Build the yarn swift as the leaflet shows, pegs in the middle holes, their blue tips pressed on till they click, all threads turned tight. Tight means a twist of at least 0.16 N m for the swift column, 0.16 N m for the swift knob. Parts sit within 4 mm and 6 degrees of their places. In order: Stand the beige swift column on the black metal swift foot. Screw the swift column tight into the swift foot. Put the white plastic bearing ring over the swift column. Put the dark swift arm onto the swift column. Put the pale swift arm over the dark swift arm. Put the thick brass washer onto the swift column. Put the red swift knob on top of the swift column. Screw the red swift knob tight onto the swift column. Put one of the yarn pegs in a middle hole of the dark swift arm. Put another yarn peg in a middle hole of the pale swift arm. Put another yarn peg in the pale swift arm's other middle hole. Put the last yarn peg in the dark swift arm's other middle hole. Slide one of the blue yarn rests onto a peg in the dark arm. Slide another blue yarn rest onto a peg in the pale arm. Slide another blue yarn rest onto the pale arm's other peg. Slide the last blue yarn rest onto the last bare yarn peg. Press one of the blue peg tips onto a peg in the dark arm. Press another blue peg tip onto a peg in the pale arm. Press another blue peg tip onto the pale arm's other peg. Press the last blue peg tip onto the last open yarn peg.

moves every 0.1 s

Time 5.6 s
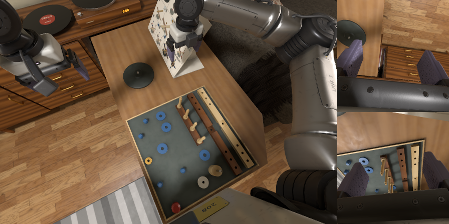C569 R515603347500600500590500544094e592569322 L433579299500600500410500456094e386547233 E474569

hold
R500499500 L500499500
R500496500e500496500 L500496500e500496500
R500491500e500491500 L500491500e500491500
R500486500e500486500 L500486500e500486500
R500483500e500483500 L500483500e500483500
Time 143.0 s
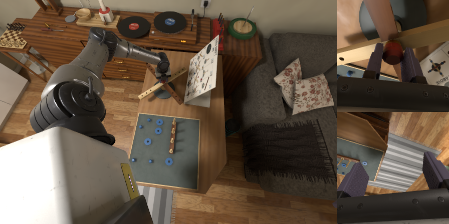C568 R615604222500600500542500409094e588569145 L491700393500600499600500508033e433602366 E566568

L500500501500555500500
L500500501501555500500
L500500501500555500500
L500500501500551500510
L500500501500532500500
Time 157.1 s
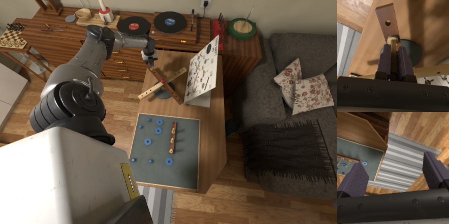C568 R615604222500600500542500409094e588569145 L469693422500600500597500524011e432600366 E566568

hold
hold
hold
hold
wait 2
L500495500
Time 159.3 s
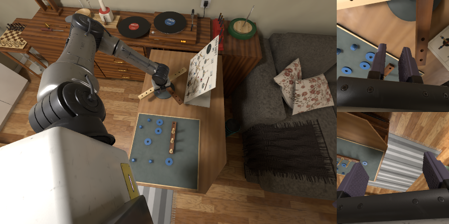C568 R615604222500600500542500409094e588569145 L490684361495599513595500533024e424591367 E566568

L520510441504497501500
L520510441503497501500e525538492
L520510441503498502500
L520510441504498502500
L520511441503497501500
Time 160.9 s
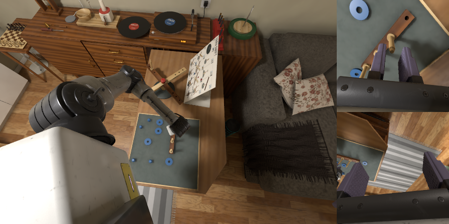C568 R615604222500600500542500409094e588569145 L508698307489597524591500541024e453634347 E566568

L499527500
L500529500
L500523500
L500514500
L500507501
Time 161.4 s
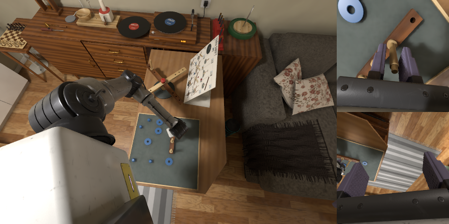C568 R615604222500600500542500409094e588569145 L508711307489597524591500541024e453637343 E566568

L500502500
hold
L500500500500500500476
L500500500
hold
hold
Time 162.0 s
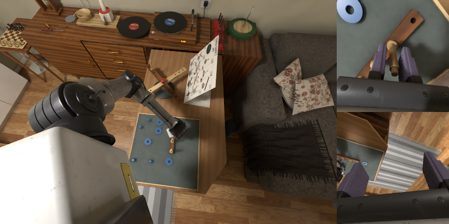C568 R615604222500600500542500409094e588569145 L508711307489597524591500541018e453637343 E566568

hold
hold
hold
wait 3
L500495500
L500489500
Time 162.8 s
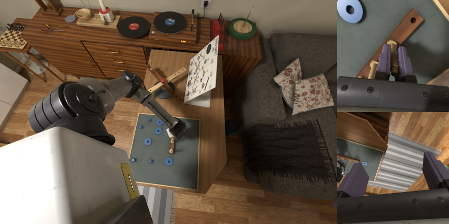C568 R615604222500600500542500409094e588569145 L508710307489597524591500541011e453637343 E566568

L500480501
L500472503
L501467511
L503467521
L504471535
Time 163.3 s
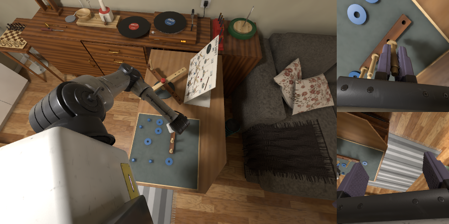C568 R615604222500600500542500409094e588569145 L509696312489597524591500541011e451631350 E566568

L505476546
L506479553
L507482557500499500500
L507486559
L506490560
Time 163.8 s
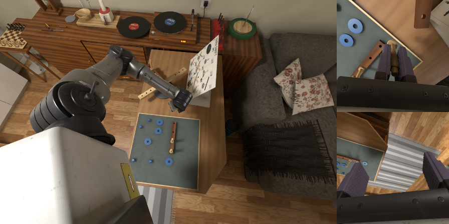C568 R615604222500600500542500409094e588569145 L512685340489597523591501541011e445615361 E566568

L506495560501499499500
L507498560
L507499560
L507499561500499500500
L507500561e509492504
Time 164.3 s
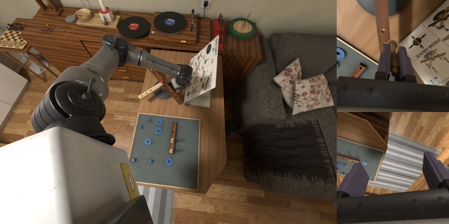C568 R615604222500600500542500409094e588569145 L515683373489597523590500543011e444608364 E566568

L507501561
L507500560
L507500559
L506501554501499500500
L506501545
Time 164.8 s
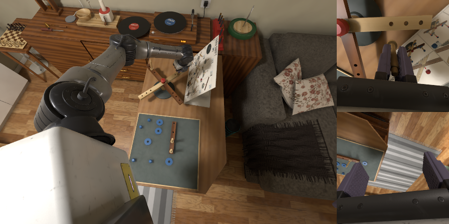C568 R615604222500600500542500409094e588569145 L518684405489597523590500544011e454608365 E566568

L504500532
L503500520
L501501509
hold
hold
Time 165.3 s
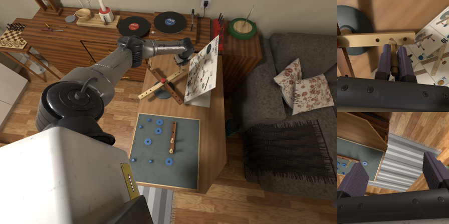C568 R615604222500600500542500409094e588569145 L519684415489597524590500544011e460609364 E566568

hold
hold
L501506500
L501513500
L500517500
L500517500
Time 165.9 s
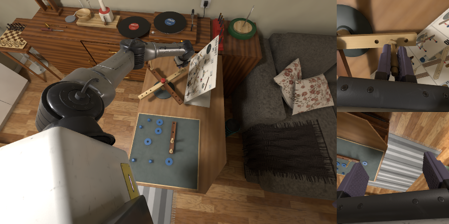C568 R615604222500600500542500409094e588569145 L519688415488597523590500544011e463611362 E566568

L500515500
L500511500
L500506500
hold
hold
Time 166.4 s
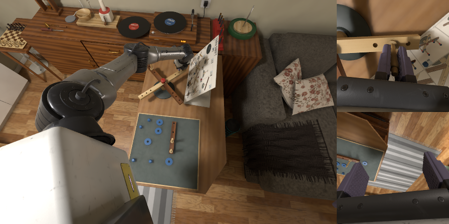C568 R615604222500600500542500409094e588569145 L519693416489597524590500544011e466613360 E566568

L500500500500500500513
hold
hold
hold
hold
hold
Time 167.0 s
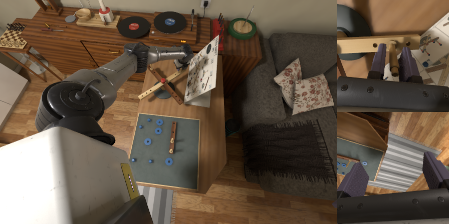C568 R615604222500600500542500409094e588569145 L519693415489597524590500544024e466613360 E566568

hold
hold
L500495500
L500488500
L499479501
L500472499
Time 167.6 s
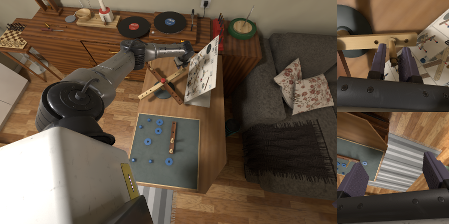C568 R615604222500600500542500409094e588569145 L519687415489596524590500544024e463611362 E566568

L499469492
L498472483499500499503
L496483469498500499500
L495495456497500499500
L494505445496501499500e478495503
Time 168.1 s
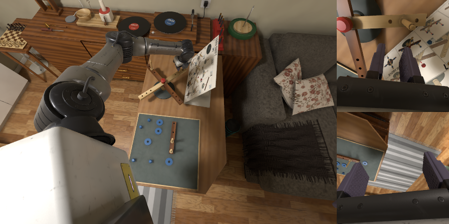C568 R615604222500600500542500409094e588569145 L518677400490597522590499544027e450605366 E566568

L493510439495501499500
L493512437495500499500
L493512435496500498500
L493512436496501498500
L493512437496501499500
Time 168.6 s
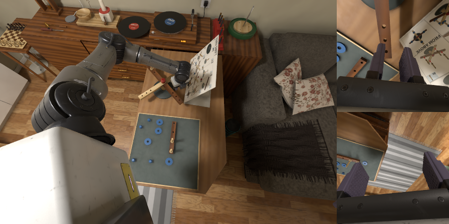C568 R615604222500600500542500409094e588569145 L514682366494599515591499542027e442605365 E566568

L493513436495500499500
L493513435495500499500
L493512436496501499500
L493511437496501498500
L493511437496501498500
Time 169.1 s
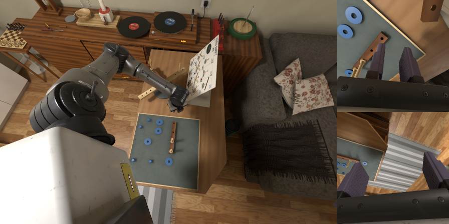C568 R615604222500600500542500409094e588569145 L511689331497600508591500541027e442615361 E566568

L493511437496501499500
L493512437496500499500
L493512439496500499500
L493511444497501499500
L495509453497501499500
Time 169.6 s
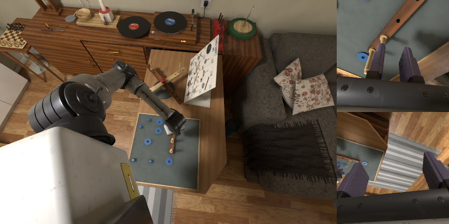C568 R615604222500600500542500409094e588569145 L507695299499600502592500540027e446630351 E566568

L497507467498500499500
L498505480499500499500
L499502490
hold
hold
L500500501
